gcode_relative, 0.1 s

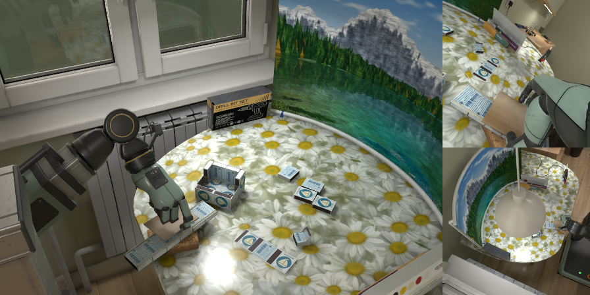R 33 -438 830, -1 -1 -100, -94 -35 2, 39, tips 14 11 113, 15 84 114, 6 45 62, -11 43 56. Camera -581 -272 1492, 73 -34 -60, -43 -90 -1

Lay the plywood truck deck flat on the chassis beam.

G91 G1 X0.0 Y-0.2 Z-3.9 A0.0 B0.0 C0.0 S23.6
